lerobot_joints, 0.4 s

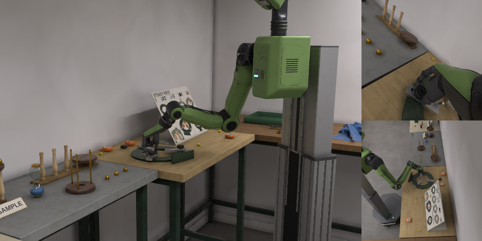R joints 2 23 109 -81 41, 479 -324 39, 0 0 -100, 82 -58 0, 5, tips -3 33 124, 32 62 125, 6 45 69, -10 42 61. Torso joints 816. Base. Camera 1033 1471 537, -35 -92 -18, -93 36 1
{"j1.pos": 1.7, "j2.pos": 22.9, "j3.pos": 109.0, "j4.pos": -81.3, "j5.pos": 40.6, "grip.pos": 5, "thumb_x.pos": -2.8, "thumb_y.pos": 33.4, "thumb_z.pos": 124.4, "index_x.pos": 31.7, "index_y.pos": 61.8, "index_z.pos": 124.7, "middle_x.pos": 6.3, "middle_y.pos": 45.2, "middle_z.pos": 69.2, "ring_x.pos": -10.1, "ring_y.pos": 42.4, "ring_z.pos": 61.5, "t1.pos": 815.7, "forward.pos": 0.0, "left.pos": 0.0, "turn_left.pos": 0.0}

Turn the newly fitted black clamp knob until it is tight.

{"j1.pos": 1.7, "j2.pos": 22.9, "j3.pos": 109.1, "j4.pos": -81.3, "j5.pos": 40.6, "grip.pos": 0, "thumb_x.pos": 12.3, "thumb_y.pos": 41.6, "thumb_z.pos": 123.2, "index_x.pos": 23.0, "index_y.pos": 50.9, "index_z.pos": 120.7, "middle_x.pos": 6.3, "middle_y.pos": 45.2, "middle_z.pos": 69.3, "ring_x.pos": -10.0, "ring_y.pos": 42.4, "ring_z.pos": 61.1, "t1.pos": 815.8, "forward.pos": 0.0, "left.pos": 0.0, "turn_left.pos": 0.0}
